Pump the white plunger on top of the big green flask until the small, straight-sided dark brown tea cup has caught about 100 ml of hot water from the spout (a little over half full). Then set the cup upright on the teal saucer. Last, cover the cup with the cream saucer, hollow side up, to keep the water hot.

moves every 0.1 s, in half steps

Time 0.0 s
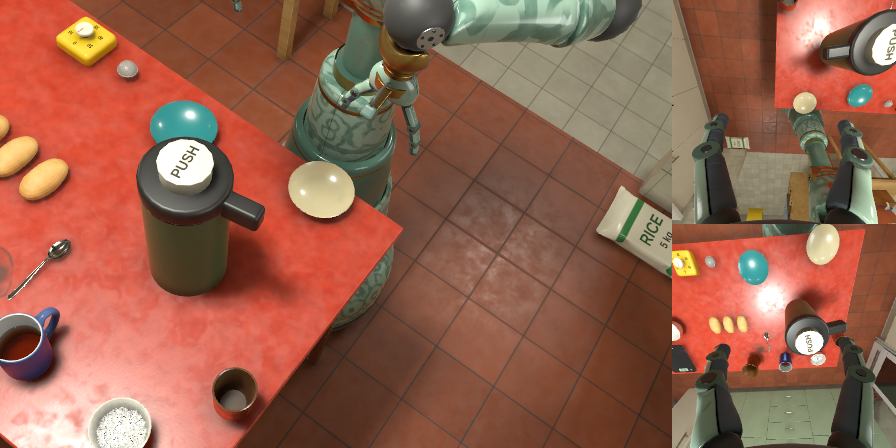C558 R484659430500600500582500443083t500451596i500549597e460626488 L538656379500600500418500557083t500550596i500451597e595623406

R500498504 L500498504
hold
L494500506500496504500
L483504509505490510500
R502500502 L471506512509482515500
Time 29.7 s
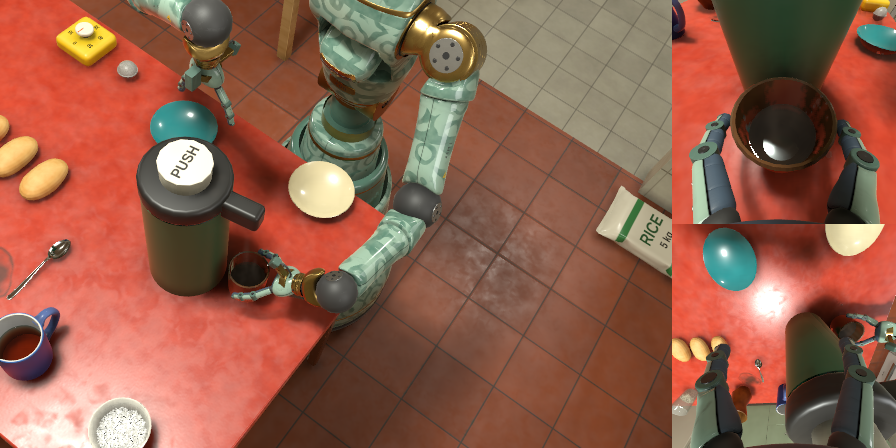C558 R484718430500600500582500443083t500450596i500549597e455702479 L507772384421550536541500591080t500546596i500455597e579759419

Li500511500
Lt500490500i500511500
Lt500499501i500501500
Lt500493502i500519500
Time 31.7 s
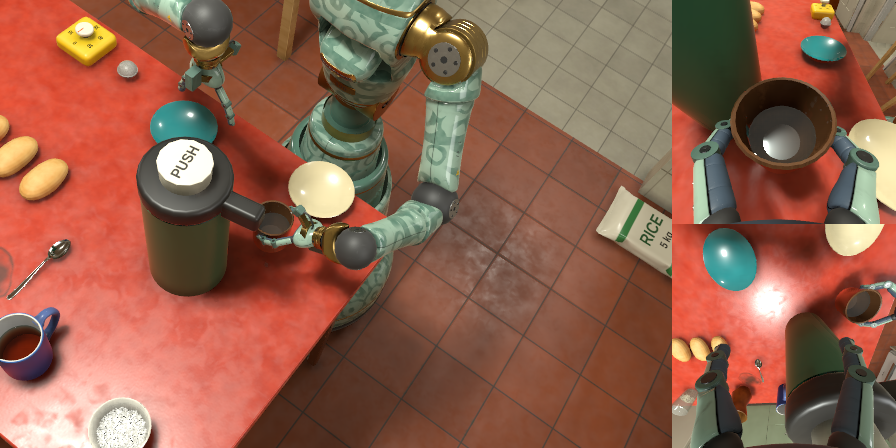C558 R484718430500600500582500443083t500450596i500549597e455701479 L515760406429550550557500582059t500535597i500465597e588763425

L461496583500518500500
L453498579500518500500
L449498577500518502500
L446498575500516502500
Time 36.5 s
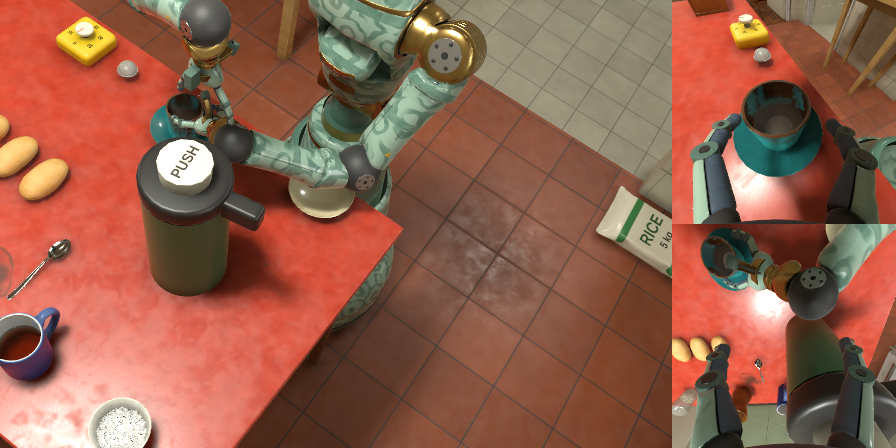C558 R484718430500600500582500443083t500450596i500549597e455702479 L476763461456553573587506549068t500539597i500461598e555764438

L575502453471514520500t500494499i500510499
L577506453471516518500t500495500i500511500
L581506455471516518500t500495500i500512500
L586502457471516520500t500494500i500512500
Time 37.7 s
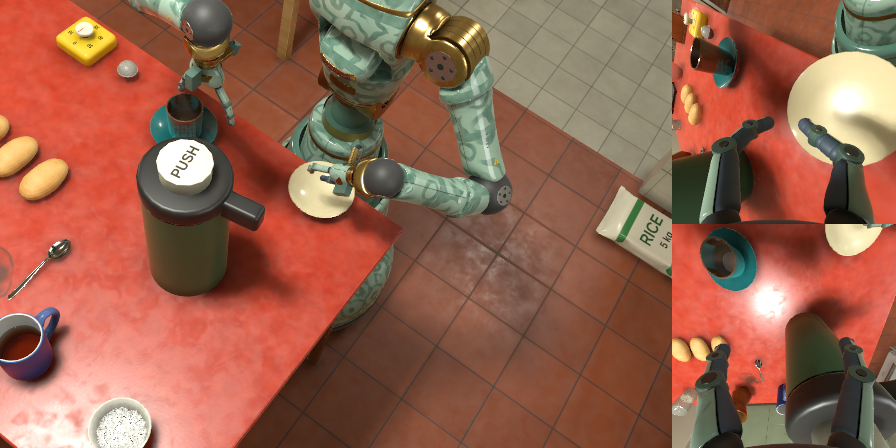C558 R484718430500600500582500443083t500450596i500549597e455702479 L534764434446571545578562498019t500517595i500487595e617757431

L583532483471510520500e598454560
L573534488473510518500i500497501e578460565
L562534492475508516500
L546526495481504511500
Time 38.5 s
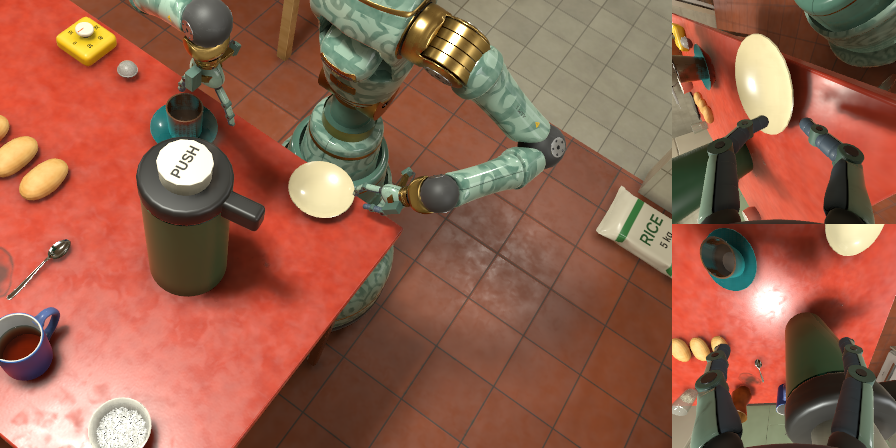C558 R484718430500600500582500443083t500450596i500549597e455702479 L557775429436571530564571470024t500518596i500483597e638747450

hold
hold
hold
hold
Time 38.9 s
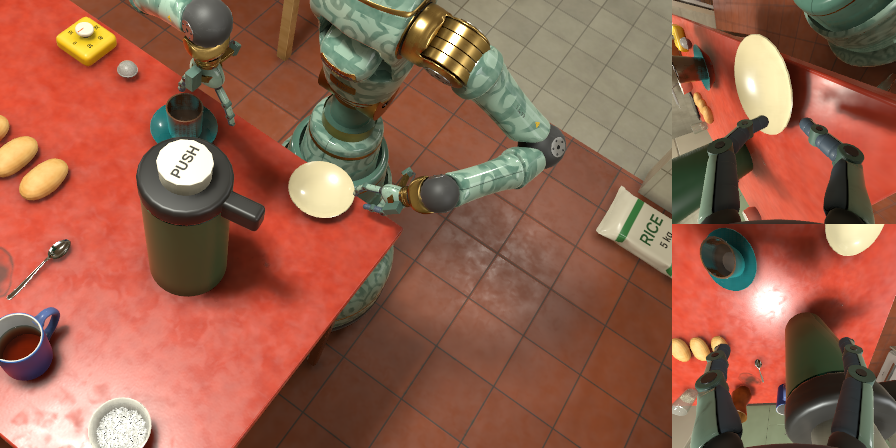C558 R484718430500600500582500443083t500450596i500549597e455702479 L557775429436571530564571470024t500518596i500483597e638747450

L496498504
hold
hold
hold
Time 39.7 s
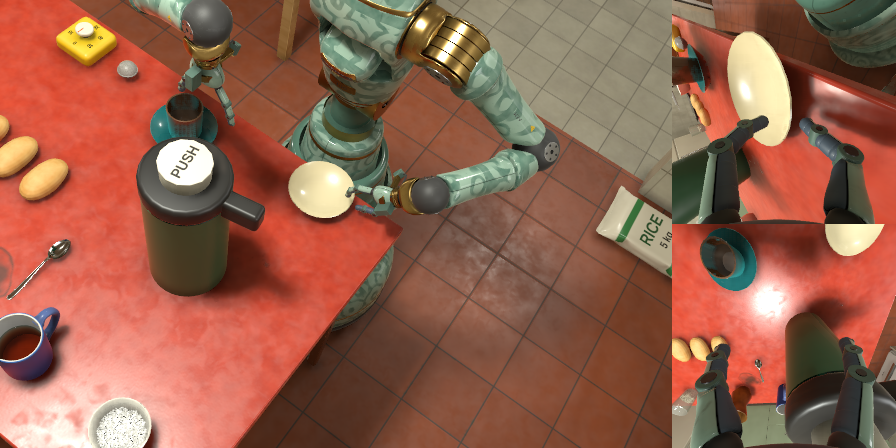C558 R484718430500600500582500443083t500450596i500549597e455702479 L554779430436571530564571470024t500518596i500483597e635750450

L477516513
L481510511
L488504507
hold
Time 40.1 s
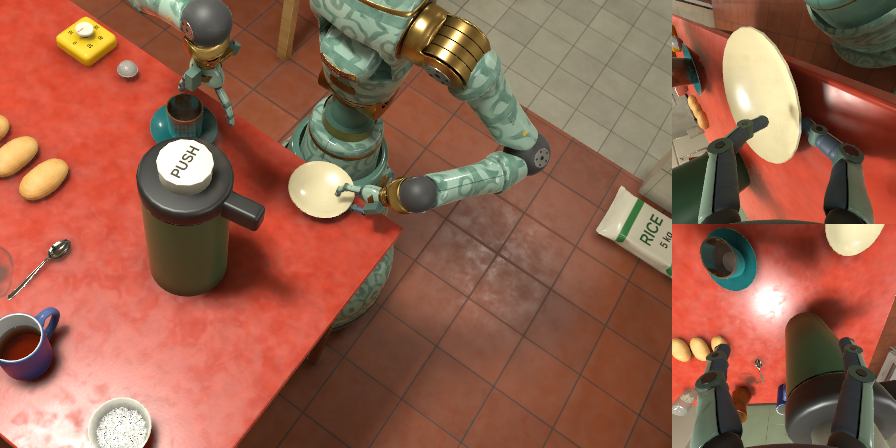C558 R484718430500600500582500443083t500450596i500549597e455702479 L549782432436571530564571470024t500518596i500483597e632753450

hold
Lt500495500i500505500
L502500502
hold
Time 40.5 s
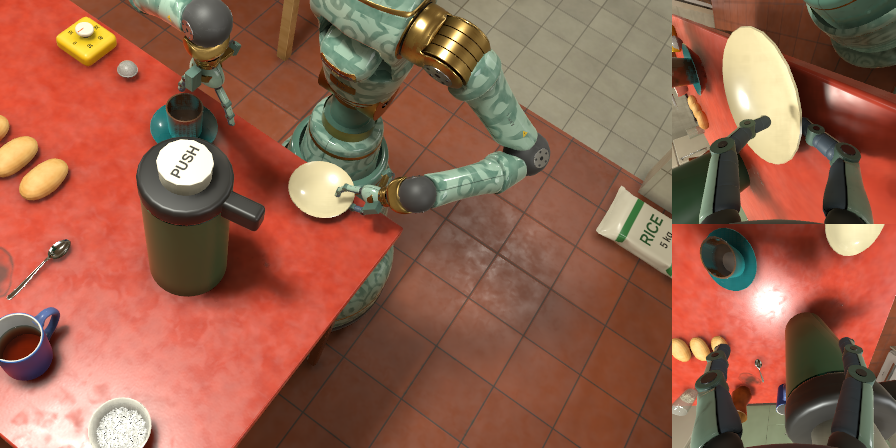C558 R484718430500600500582500443083t500450596i500549597e455702479 L549782432436571530564571470018t500514596i500486597e632753450

Lt500495500i500505500
L500500502i500505500
Lt500501500i500505500
Lt500502500i500505500
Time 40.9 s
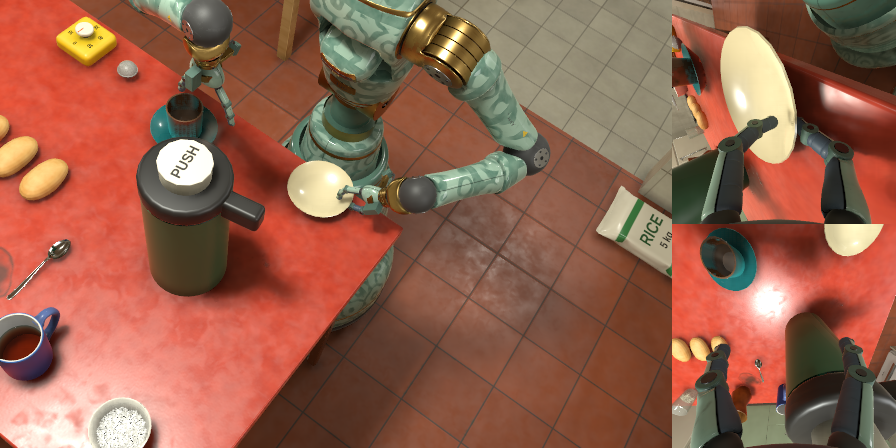C558 R484718430500600500582500443083t500450596i500549597e455702479 L550783432436571530564571470010t500512597i500491597e632753450

Li500505500
Li500505500
Li500505500
Lt500494498i500507497
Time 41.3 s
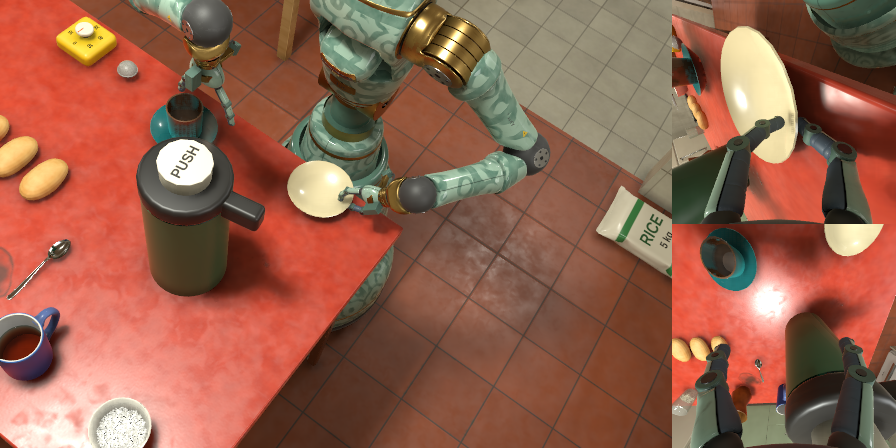C558 R484718430500600500582500443083t500450596i500549597e455702479 L549782432436571530564571470007t500513596i500495597e632753450

Lt500483492i500520486
Lt500495500i500501500
Lt500493497i500512494
Lt500481488i500526478
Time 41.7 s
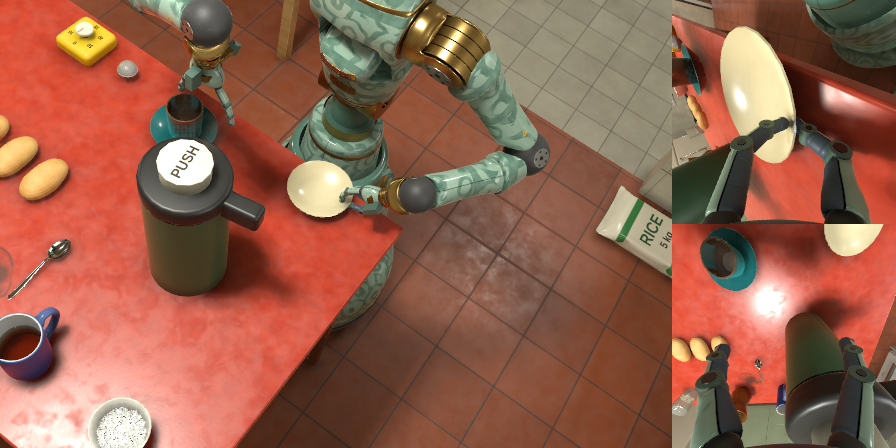C558 R484718430500600500582500443083t500450596i500549597e455702479 L550782432436571530564571470000t500509596i500499596e632753450

Lt500472477i500533457
Li500532459
Li500532460
L500500502
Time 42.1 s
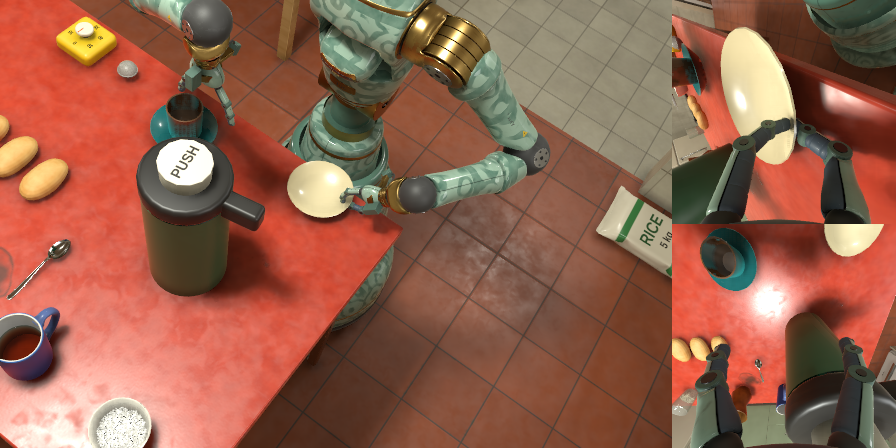C558 R484718430500600500582500443083t500450596i500549597e455702479 L550782432436571530564571470000t500508595i500501595e632753450

hold
L500500502
hold
L500500502
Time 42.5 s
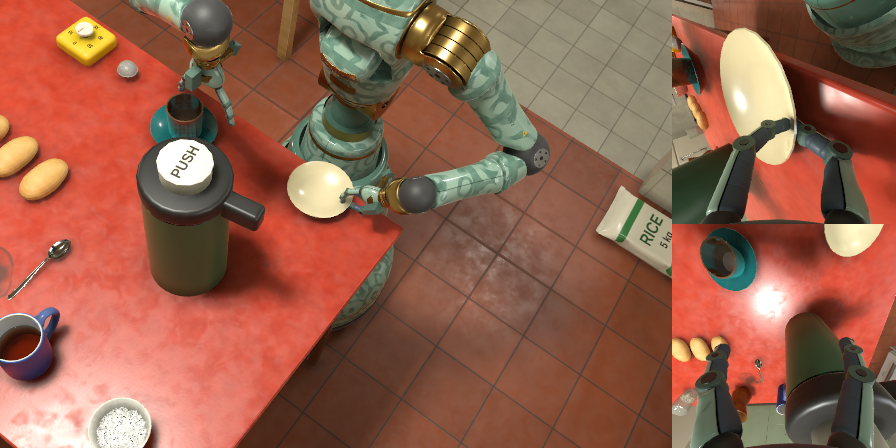C558 R484718430500600500582500443083t500450596i500549597e455702479 L549783432436571530564571470000t500508595i500501595e632753450

hold
hold
L502492502504500508500
L502484502507500518500
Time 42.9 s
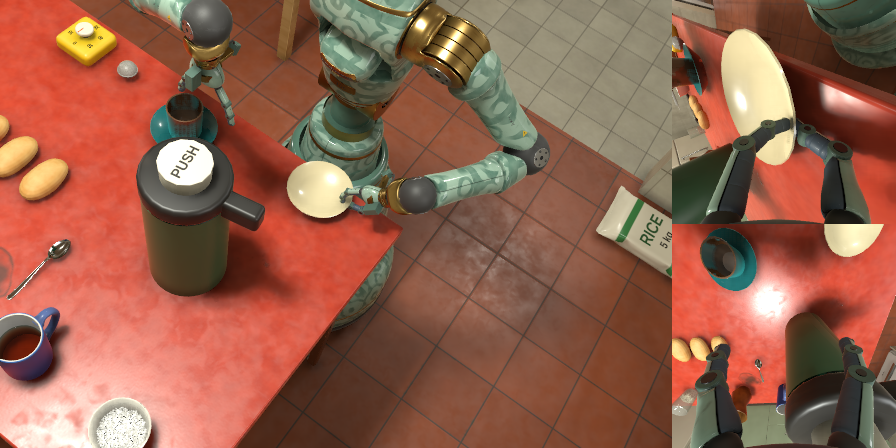C558 R484718430500600500582500443083t500450596i500549597e455702479 L550782432434569531563572471000t500508595i500501595e633753451

L502474502512500525500
L502468502514500529500
L498466502514500531500t500475480i500533457
L494464502514502533500t500476482i500534455
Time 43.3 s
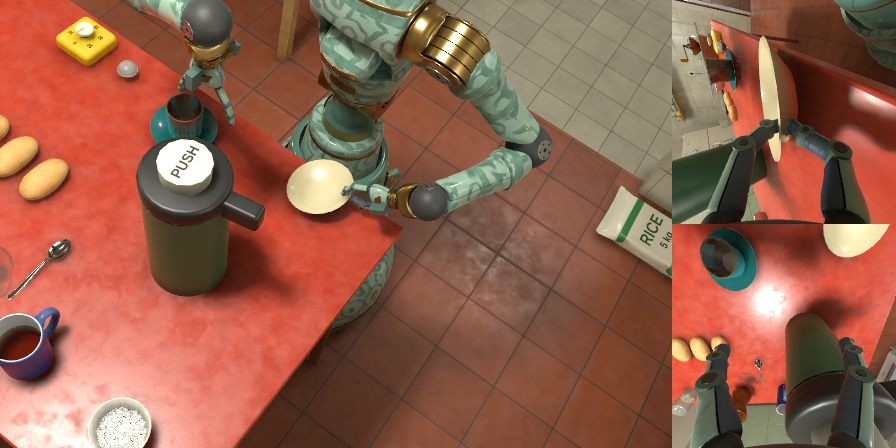C558 R484718430500600500582500443083t500450596i500549597e455702479 L549776433422551536546586479000t500506593i500499596e634753454

L478458507514506533500t500477483i500534453
L459454513514510529500
L435456518509514517500
L415458523505520510500
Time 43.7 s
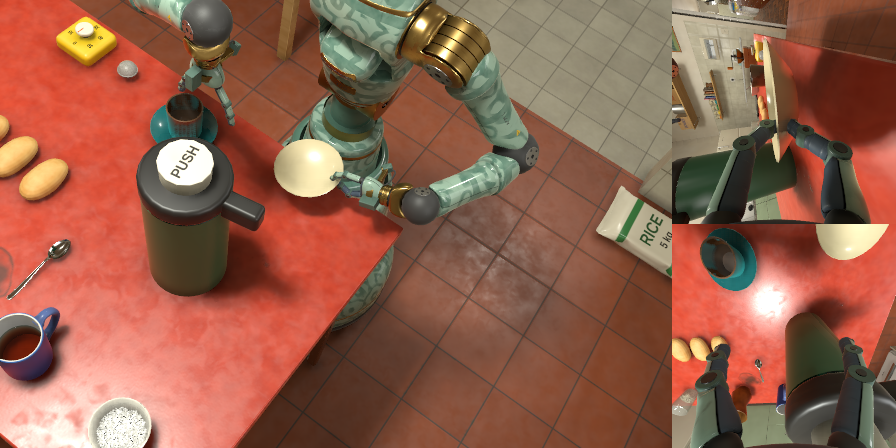C558 R484718430500600500582500443083t500450596i500549597e455702479 L540767435417531546527595485000t500506593i500499596e628758452

L405460526504522506500e412544437
L404462528504520504500t500478484i500534452e400542444
L404466532502518504500e395534454
L404474532502516504500e392528464
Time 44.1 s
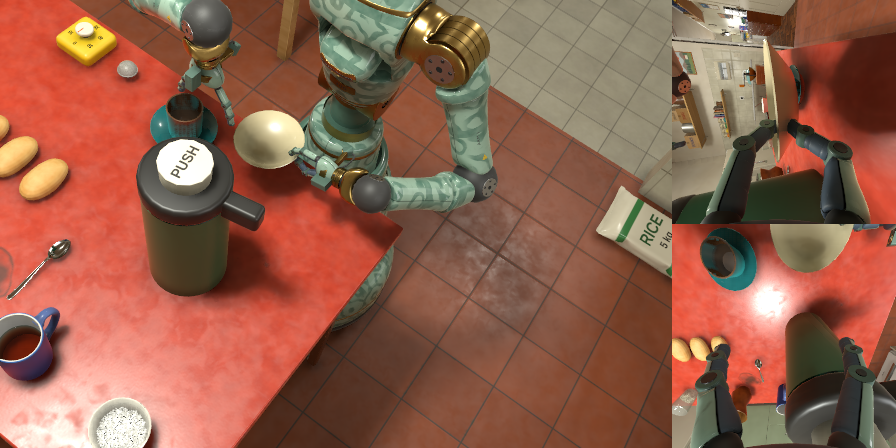C558 R484718430500600500582500443083t500450596i500549597e455702479 L520759441424527559521596484000t500506593i500499596e608767440

L402480534502514504500
L400486536502512504500
L402492536502508504500t500478485i500534450
L406498536502506504500
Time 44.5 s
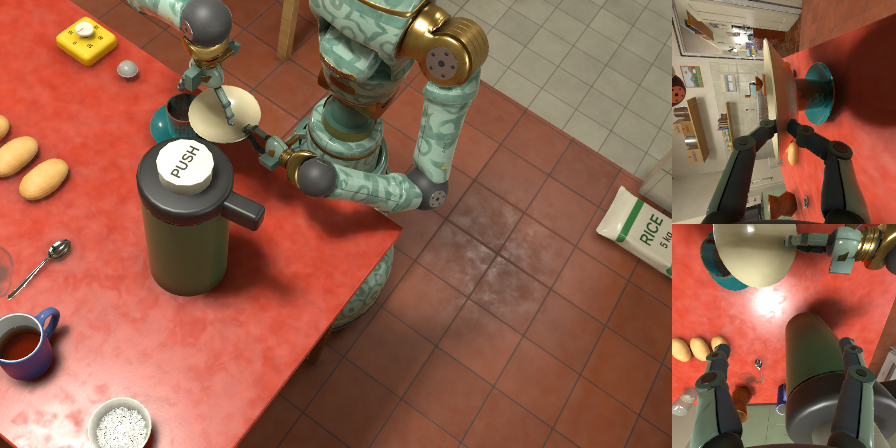C558 R484718430500600500582500443083t500450596i500549597e455702479 L498756449429524566517597484000t500506593i500499596e585770436

L416500533502504502500
L428500530502504502500
L449504525
L469506520
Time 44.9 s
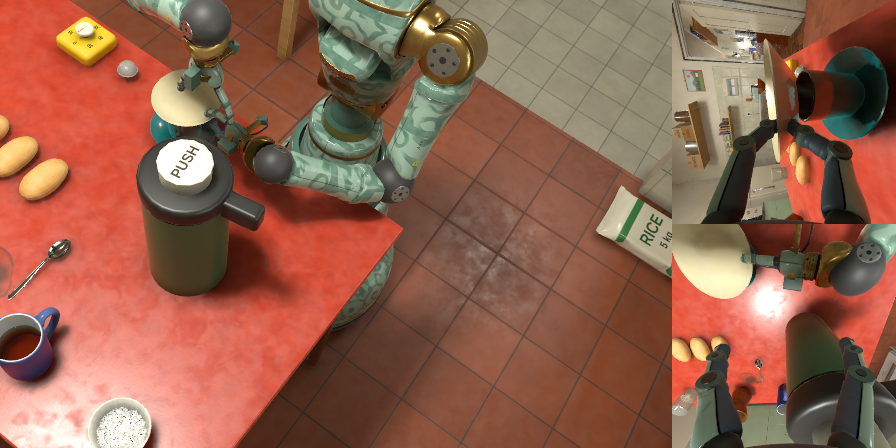C558 R484718430500600500582500443083t500450596i500549597e455702479 L482757455431522569516598485000t500506593i500499596e570769438

L485504513
hold
Lt500478486i500533449
hold
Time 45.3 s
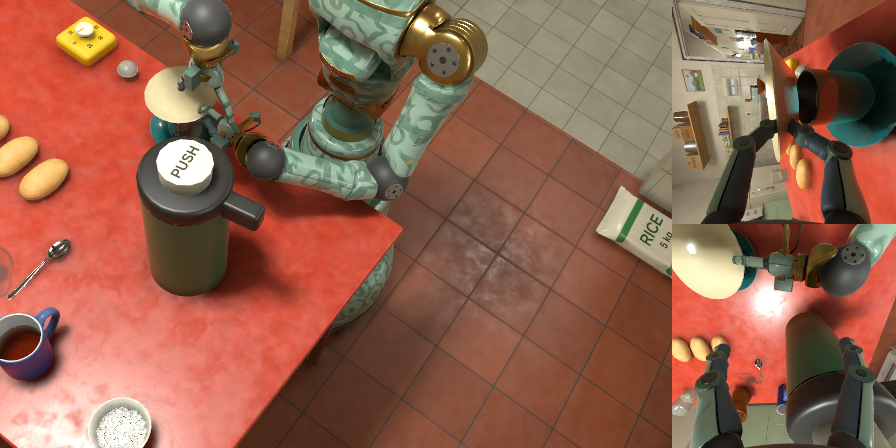C558 R484718430500600500582500443083t500450596i500549597e455702479 L480758457431522569516598485000t500506593i500499596e568769439

hold
hold
hold
L504498500
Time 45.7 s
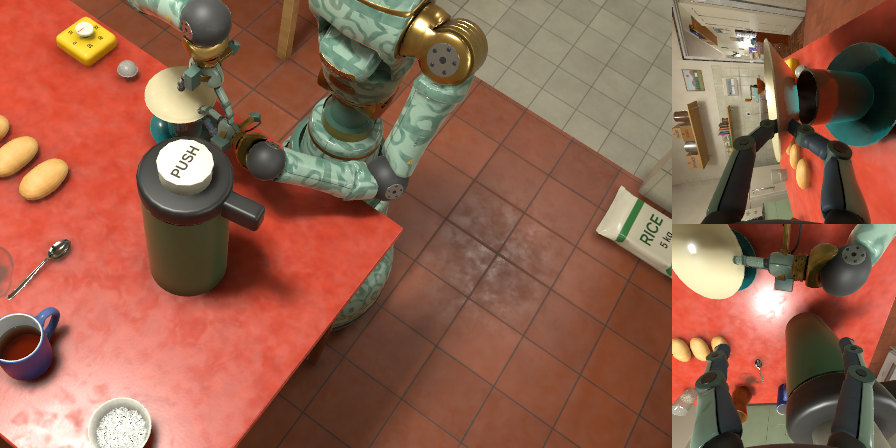C558 R484718430500600500582500443083t500450596i500549597e455702479 L480758457431522569516598485000t500506594i500499596e568769439

Li500533448
L504498500
hold
hold
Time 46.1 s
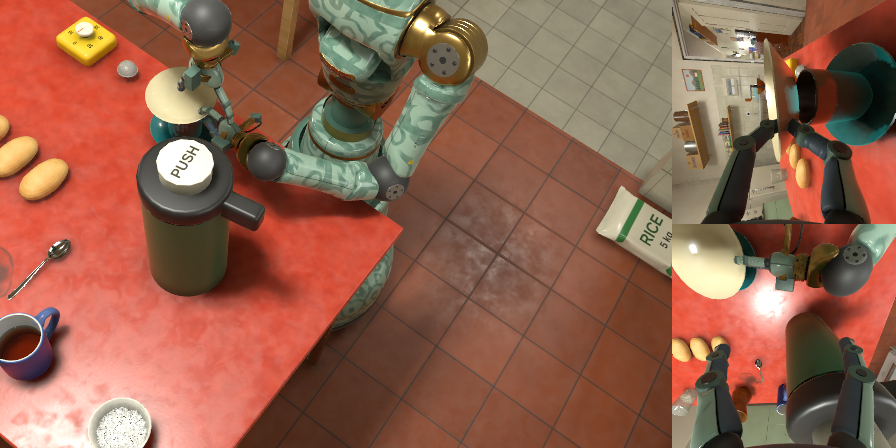C558 R484718430500600500582500443083t500450596i500549597e455702479 L480758456431522569516598485000t500506594i500499596e568769439

hold
L504504504496500504500t500478486i500533446
L506512508494500508500
L506516508494500508500
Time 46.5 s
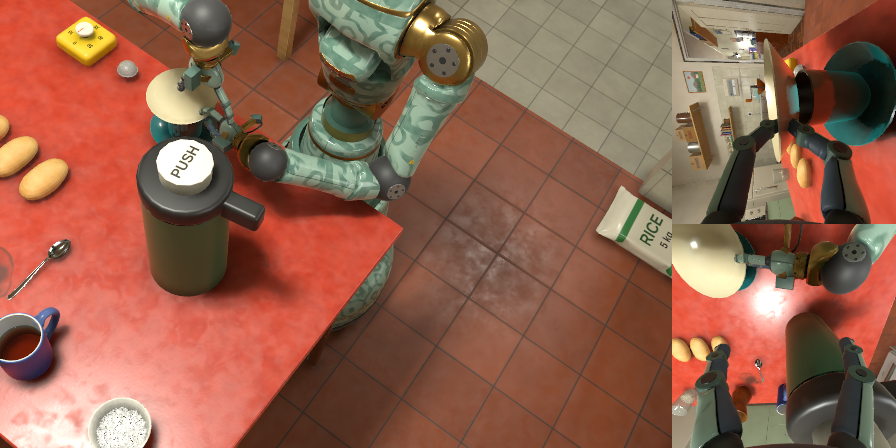C558 R484718430500600500582500443083t500450596i500549597e455702479 L481759457430521568513598483000t500506594i500499596e570770440

L506516506494500506500
L504514504
L502510502
L502504500
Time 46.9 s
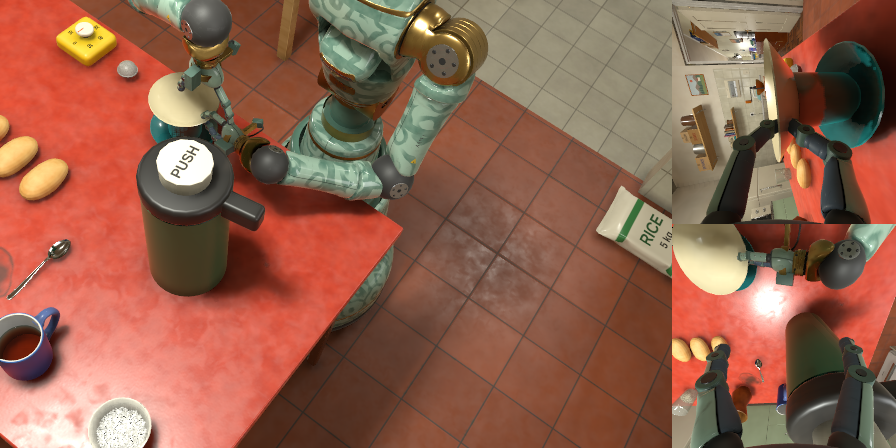C558 R484718430500600500582500443083t500450596i500549597e455702479 L481762458429521567511597480000t500506594i500499596e571771441

L502500500t500483491i500532461
Lt500494498i500515490
Lt500501500i500499500
Lt500503500i500497500
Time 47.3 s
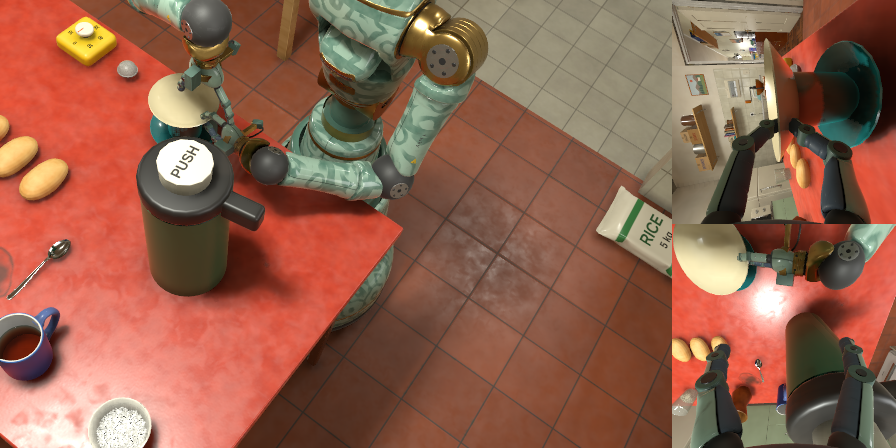C558 R484718430500600500582500443083t500450596i500549597e455702479 L481763457429521567510597480000t500507594i500499597e571771441

Lt500505500i500496500
Lt500510501i500487499
Lt500510501i500487499
Lt500504502i500491500
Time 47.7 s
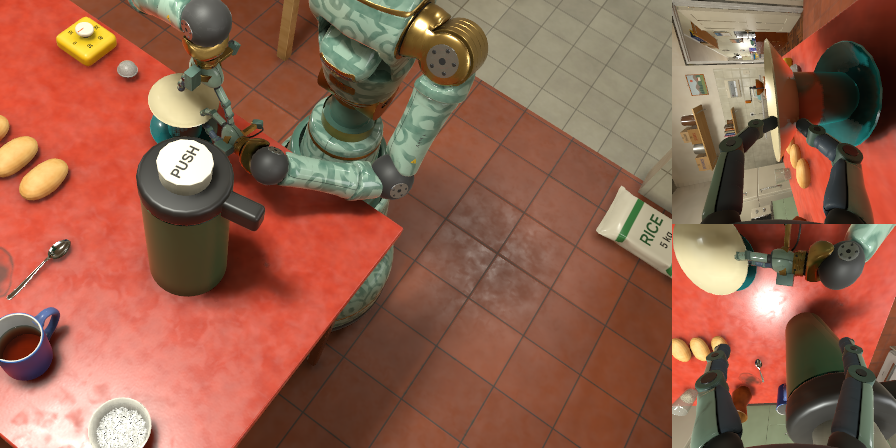C558 R484718430500600500582500443083t500450596i500549597e455702479 L481763457429521568510598480017t500517595i500488596e571771441

Lt500498501
hold
Lt500498500
hold
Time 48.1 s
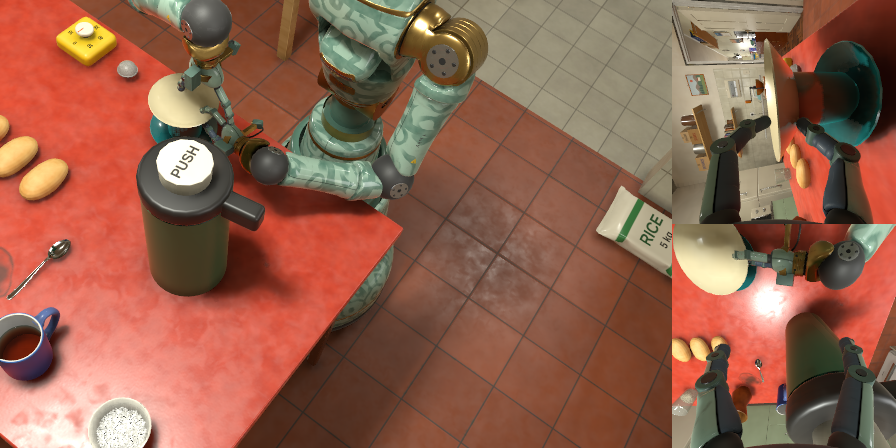C558 R484718430500600500582500443083t500450596i500549597e455702479 L481763457429521568510598480020t500515596i500485597e571771441

hold
L513494491
L527486478t500506500i500494500
L538480468t500518500i500482500
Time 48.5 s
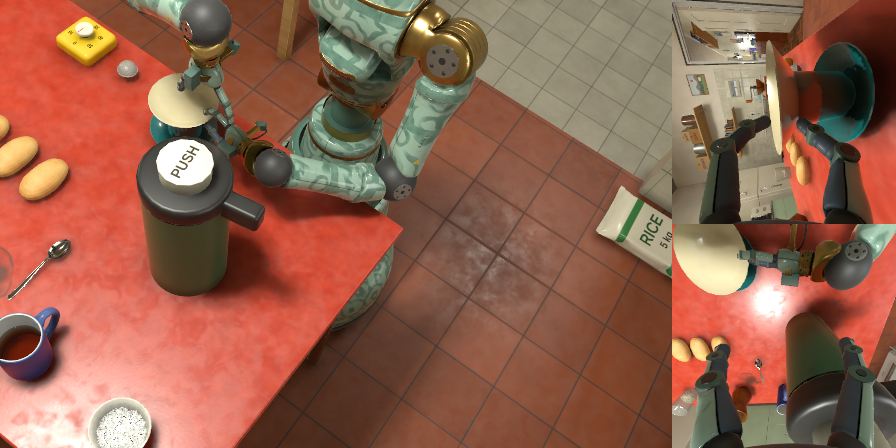C558 R484718430500600500582500443083t500450596i500549597e455702479 L483762456429521568510598480020t500515596i500484597e573770440

L546478461t500528500i500471500
L547476457t500527500i500472500e531494480
L547478457e529494482
L538482466t500508499
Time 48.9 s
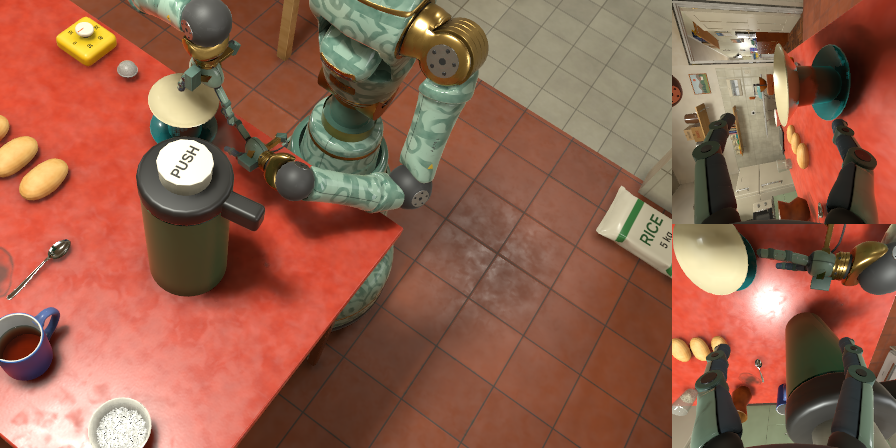C558 R484718430500600500582500443083t500450596i500549597e455702479 L493757446429521567510597480083t500547597i500453597e580769435

L527486476
L515492489
hold
hold
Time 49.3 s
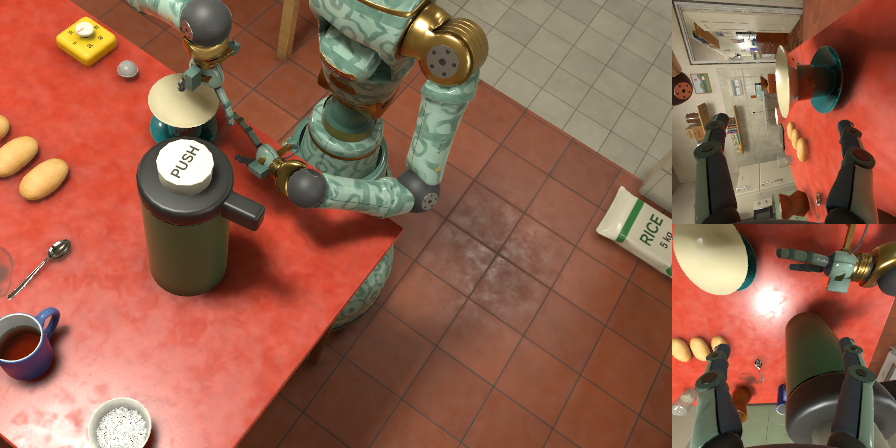C558 R484718430500600500582500443083t500450596i500549597e455702479 L497755443429521567510598480083t500549596i500451597e583769434

hold
hold
hold
hold
